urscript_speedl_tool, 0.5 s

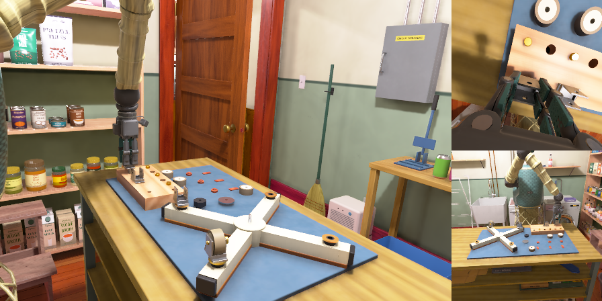R -335 344 1159, 0 100 0, 54 0 -84, 35. Base. Camera 449, 1 25 97, 100 -5 0

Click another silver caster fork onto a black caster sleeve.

speedl(in_tool([0.034, 0.044, -0.091, 0.00, 0.00, 0.02]), a=5)
rq_move(254)
set_base([0.000, 0.000, 0.000])
